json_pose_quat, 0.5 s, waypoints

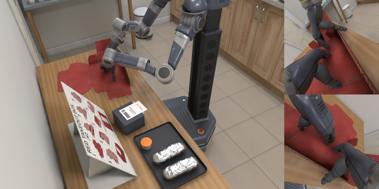R 466 -42 33, -27 -1 -96, 96 2 -27, 96, tips 15 -14 122, 21 105 125, 4 106 125, -12 106 122, -28 105 102. L 517 62 15, 2 -3 -100, -14 99 -3, 96, tips 16 10 123, 21 -104 125, 4 -106 125, -12 -107 122, -28 -104 103. Base. Camera 558 1266 916, -13 -73 -67, -97 24 -6
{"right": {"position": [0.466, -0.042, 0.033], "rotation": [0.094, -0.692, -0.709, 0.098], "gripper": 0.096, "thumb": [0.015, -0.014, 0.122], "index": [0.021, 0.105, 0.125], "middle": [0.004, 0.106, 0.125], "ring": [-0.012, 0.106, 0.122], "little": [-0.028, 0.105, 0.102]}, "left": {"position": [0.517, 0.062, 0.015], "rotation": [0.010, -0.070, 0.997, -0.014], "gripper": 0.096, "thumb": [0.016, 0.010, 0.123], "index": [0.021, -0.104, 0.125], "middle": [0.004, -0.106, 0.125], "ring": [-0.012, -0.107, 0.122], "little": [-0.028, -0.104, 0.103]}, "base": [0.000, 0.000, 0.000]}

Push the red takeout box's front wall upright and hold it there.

{"right": {"position": [0.470, -0.042, 0.028], "rotation": [0.128, -0.687, -0.704, 0.130], "thumb": [0.015, -0.010, 0.124], "index": [0.021, 0.106, 0.124], "middle": [0.004, 0.108, 0.125], "ring": [-0.012, 0.107, 0.122], "little": [-0.028, 0.104, 0.103]}, "left": {"position": [0.533, 0.094, 0.054], "rotation": [0.004, -0.083, 0.995, -0.060], "thumb": [0.016, 0.011, 0.123], "index": [0.021, -0.106, 0.124], "middle": [0.004, -0.104, 0.126], "little": [-0.028, -0.104, 0.102]}}
